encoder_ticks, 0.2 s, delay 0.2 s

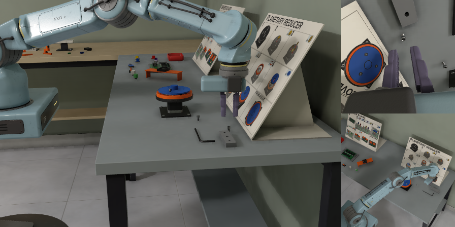R joints 19 68 -22 41 -5 87 41, 699 -309 53, 0 0 -100, -99 17 0, 17. Torso joints 416. Camera 469 -1267 349, 8 95 -29, 100 -9 -2
2266,2827,1803,2511,1995,3038,2513,17,416

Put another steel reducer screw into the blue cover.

2268,2832,1808,2540,2012,2995,2520,17,416
